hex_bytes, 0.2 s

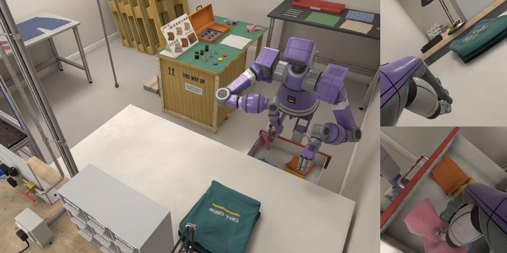R 467 1202 1279, -35 91 23, 76 42 -49, 0, tips 16 44 122, 21 58 125, 4 57 125, -13 54 122. L 552 1164 969, -21 93 -31, 52 37 77, 0, tips 14 -43 124, 21 -52 126, 4 -51 125, -13 -51 122. Base. Camera 2067, -1 67 75, 100 2 0

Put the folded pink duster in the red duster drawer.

85A87B92787480C81CFFF800800800800800800800800800800800800800800800800800800FFF800800800800800800800800800800800800800800800
